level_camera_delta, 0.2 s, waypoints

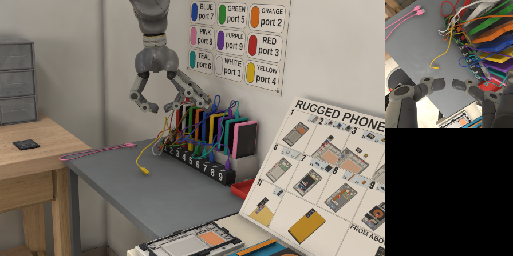R -71 293 1128, 10 99 9, 99 -10 1, 12, tips 0 -19 158, 30 125 157, 0 16 160, -30 122 159. Base. Camera 473, 1 29 96, 100 -4 0

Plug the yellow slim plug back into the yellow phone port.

R455544474466463493500t500500500i500501500m500500500r500503497 B500500500
